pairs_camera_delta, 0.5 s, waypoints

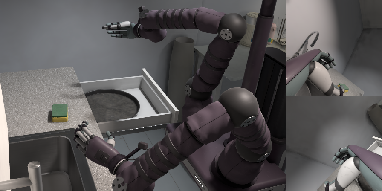R -161 -307 1560, -100 0 8, 8 -24 97, 67, tips 15 2 140, 21 84 141, 4 84 141, -12 85 136, -27 85 121. L -151 114 1146, -24 -37 90, 84 38 38, 67, tips 15 -3 140, 21 -84 141, 4 -84 141, -12 -85 136, -28 -84 121. Camera 1000, 6 -87 -50

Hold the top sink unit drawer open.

R: position x=+89 y=+20 z=+117 rotation rx=-16.0 ry=+10.9 rz=+0.2 grip=-27 thumb thumb_x=+0 thumb_y=+13 thumb_z=+0 index index_x=+0 index_y=-15 index_z=+0 middle middle_x=+0 middle_y=-16 middle_z=+0 ring ring_x=+0 ring_y=-16 ring_z=+0 little little_x=+0 little_y=-13 little_z=+0 | L: position x=-4 y=-36 z=+138 rotation rx=-16.8 ry=+3.1 rz=+17.6 grip=-27 thumb thumb_x=+0 thumb_y=-13 thumb_z=+0 index index_x=+0 index_y=+16 index_z=+0 middle middle_x=+0 middle_y=+15 middle_z=+0 ring ring_x=+0 ring_y=+16 ring_z=+0 little little_x=+0 little_y=+12 little_z=+0
